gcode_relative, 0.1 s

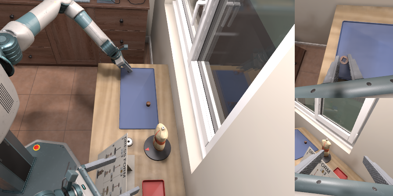R 629 -189 400, 71 55 -43, 67 -72 17, 128. L 549 618 36, 47 21 -86, 41 -91 0, 26. Base. Camera 666 -423 1189, 2 58 -81, 99 9 8

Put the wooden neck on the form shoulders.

T2 G91 G1 X5.8 Y-13.3 Z15.8 A0.0 B-0.1 C-1.3 S1.1
